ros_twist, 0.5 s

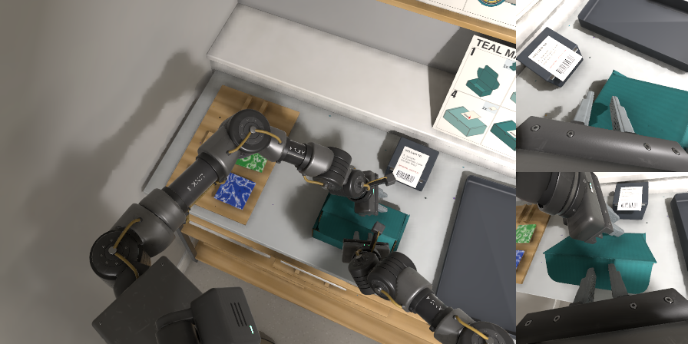R 553 -12 157, 53 41 -74, 61 -80 0, 24. L 678 20 123, 44 -34 -83, -76 -63 -14, 30. Base. Camera 69 -204 1574, 27 33 -90, 70 -71 -5

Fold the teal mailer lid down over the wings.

right_twist: {linear: {x: -0.036, y: -0.014, z: 0.025}, angular: {x: 0.00, y: 0.00, z: 0.00}}
right_gripper: {position: 0.024}
left_twist: {linear: {x: -0.007, y: -0.004, z: -0.012}, angular: {x: 0.01, y: 0.00, z: 0.00}}
left_gripper: {position: 0.030}
cmd_vel: {linear: {x: 0.000, y: 0.000}, angular: {z: 0.000}}
